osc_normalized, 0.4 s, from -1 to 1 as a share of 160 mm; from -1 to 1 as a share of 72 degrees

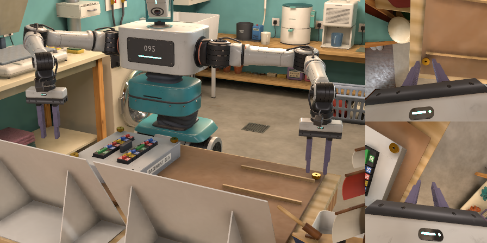R 508 -192 111, 0 0 -100, 37 -93 0, 37. L 229 667 45, 0 0 -100, 26 -97 0, 42. Base. Camera 1746 979 749, -83 -44 -34, -46 89 -1

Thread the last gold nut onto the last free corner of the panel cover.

[0.000, 0.000, 0.000, 0.000, 0.000, 0.000, 0.43, -0.002, 0.006, -0.118, 0.000, 0.000, 0.000, 0.97, 0.000, 0.000, 0.000]
